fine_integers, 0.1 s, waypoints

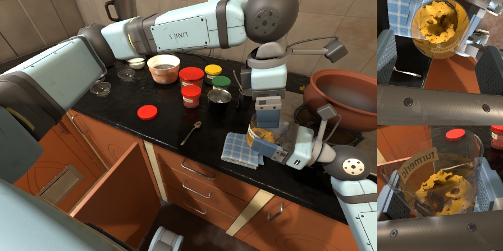R 465 -15 179, 9 100 -4, 100 -9 0, 72. L 463 -1 266, 4 -31 -95, -99 -13 0, 94. Camera 140 35 495, 62 30 -73, 44 -90 0
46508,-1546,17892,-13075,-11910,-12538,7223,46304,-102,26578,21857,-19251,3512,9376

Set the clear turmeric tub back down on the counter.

46479,-1493,17867,-13069,-11954,-12508,6262,46396,-1169,23303,21900,-19277,3419,9376
